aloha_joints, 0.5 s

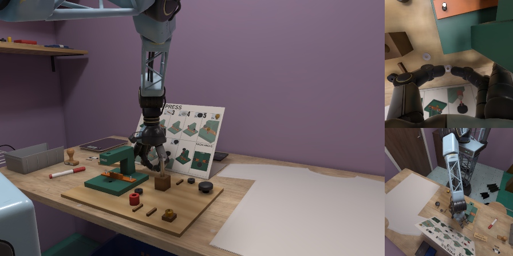R joints -21 71 29 66 -35 51 -35, 747 493 42, 0 1 -100, 1 100 1, 11, tips 0 -20 158, 30 110 169, 0 14 160, -30 100 174. Torso joints 694. Base. Camera 140 -244 405, 73 65 -21, 66 -75 0
[-0.361, 1.244, 0.505, 1.146, -0.618, 0.886, -0.605, 0.07, 0.000, -0.020, 0.158, 0.030, 0.110, 0.169, 0.000, 0.014, 0.160, -0.030, 0.100, 0.174, 0.694, 0.000, 0.000, 0.000]

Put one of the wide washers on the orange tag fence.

[-0.501, 1.195, 0.449, 0.984, -0.482, 1.048, -0.213, 0.00, 0.000, -0.018, 0.156, 0.030, 0.111, 0.168, 0.000, 0.009, 0.158, -0.030, 0.101, 0.174, 0.694, 0.000, 0.000, 0.000]
